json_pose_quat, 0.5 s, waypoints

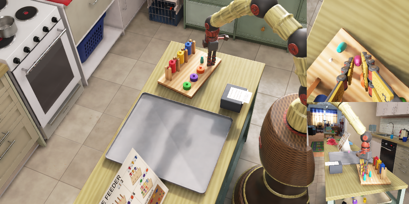R 429 -514 61, 0 0 -100, -22 97 0, 18. Base. Camera 557 1012 1580, 9 -63 -77, -100 -6 -7
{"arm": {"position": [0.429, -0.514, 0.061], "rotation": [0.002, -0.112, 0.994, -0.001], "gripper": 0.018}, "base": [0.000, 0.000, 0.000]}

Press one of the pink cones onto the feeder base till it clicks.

{"arm": {"position": [0.428, -0.514, 0.053], "gripper": 0.009}}
